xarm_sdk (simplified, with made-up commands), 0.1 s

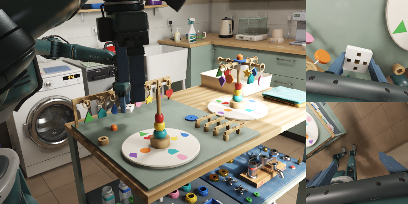R 339 -271 1237, 0 0 -100, 0 -100 0, 110. L 437 390 943, 0 0 -100, -46 -89 0, 58. Base. Camera 252 -735 1372, 25 91 -34, 96 -28 -5
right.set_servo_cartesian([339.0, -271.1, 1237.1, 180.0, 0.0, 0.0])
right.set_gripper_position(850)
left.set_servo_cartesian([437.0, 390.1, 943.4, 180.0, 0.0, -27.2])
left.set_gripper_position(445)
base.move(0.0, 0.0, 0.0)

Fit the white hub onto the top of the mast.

right.set_servo_cartesian([339.3, -271.0, 1236.9, 180.0, 0.0, 0.0])
left.set_servo_cartesian([443.0, 357.6, 997.3, 179.8, 0.0, -32.7])
left.set_gripper_position(368)
base.move(-0.1, 0.1, 0.0)
